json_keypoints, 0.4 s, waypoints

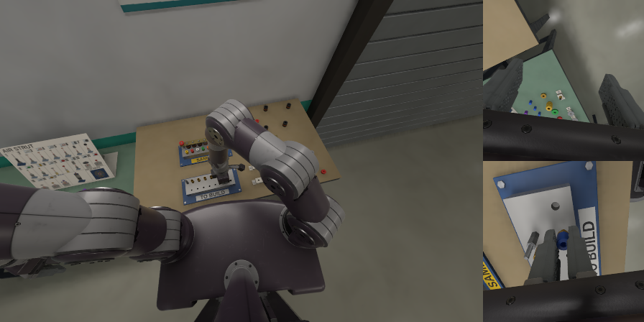R 322 51 80, 0 -1 -100, -99 -15 0, 15. L 56 485 308, 0 -1 -100, -89 45 -1, 94. Base. Camera 4 -2 874, 46 -5 -89, -9 -100 0
{"right": {"points": [321.8, 53.0, 200.5, 339.4, 54.0, 80.5, 304.9, 48.9, 80.5]}, "left": {"points": [55.4, 486.3, 428.3, 4.8, 511.2, 308.0, 106.5, 459.6, 308.6]}, "base": [0.0, 0.0, 0.000]}

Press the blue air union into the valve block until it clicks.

{"right": {"points": [321.7, 67.8, 192.9, 331.9, 68.9, 72.9, 311.8, 66.0, 72.9]}, "left": {"points": [56.2, 484.9, 428.9, 5.7, 509.7, 308.5, 107.3, 458.1, 309.2]}}
